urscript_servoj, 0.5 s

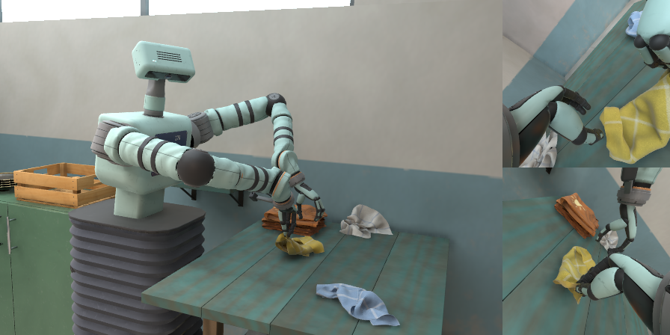R joints 86 33 -83 87 104 -46 -1, 487 60 894, 1 1 -100, 17 99 1, 0, tips 14 35 104, 18 41 105, 4 34 103. L joints 109 64 -122 117 58 -52 115, 513 204 913, 0 0 -100, -100 2 0, 40, tips 13 -13 104, 18 -65 105, 3 -66 105. Torso joints 246. Base. Camera 919 -1264 1324, -38 91 -16, 92 39 3
servoj([1.4950, 0.5845, -1.4521, 1.5196, 1.8229, -0.8032, -0.0206]) # right
rq_move(255) # right
set_thumb([0.014, 0.035, 0.104]) # right
set_index([0.018, 0.041, 0.105]) # right
set_middle([0.004, 0.034, 0.103]) # right
servoj([1.9057, 1.1178, -2.1282, 2.0425, 1.0065, -0.9146, 2.0041]) # left
rq_move(130) # left
set_thumb([0.013, -0.013, 0.104]) # left
set_index([0.018, -0.065, 0.105]) # left
set_middle([0.003, -0.066, 0.105]) # left
set_torso([0.246])
set_base([0.000, 0.000, 0.0000])

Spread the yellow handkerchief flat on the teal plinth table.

servoj([1.6274, 0.7772, -1.4518, 1.7456, 1.7043, -0.7883, 0.3699]) # right
set_thumb([0.019, 0.071, 0.080]) # right
set_index([0.015, 0.016, 0.090]) # right
set_middle([0.005, 0.025, 0.097]) # right
servoj([1.9949, 1.2407, -2.1854, 2.0756, 1.0671, -0.8490, 1.8599]) # left
rq_move(129) # left
set_thumb([0.013, -0.013, 0.105]) # left
set_index([0.018, -0.066, 0.106]) # left
set_base([0.000, 0.000, 0.0002])
